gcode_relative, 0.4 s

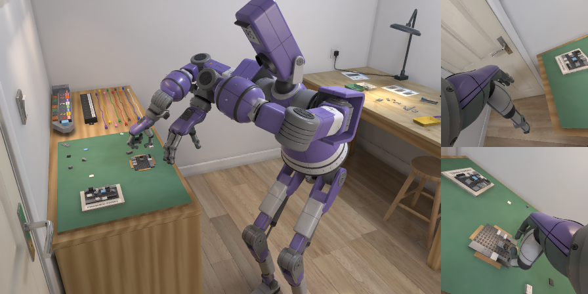R 428 -467 62, 0 0 -100, 92 -39 0, 11, tips 17 28 106, 17 66 108, 7 43 74, -10 40 66. L 532 -39 250, 0 0 -100, -100 0 0, 96, tips 15 12 123, 21 -106 124, 4 -106 125, -13 -107 122. Base. Camera 1119 753 766, -61 -65 -46, -73 68 0

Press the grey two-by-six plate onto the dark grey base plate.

T1 G91 G1 X0.1 Y0.3 Z1.1 A0.0 B0.0 C0.0 S11.7
M100 (base) -0.3 -0.9 0.1
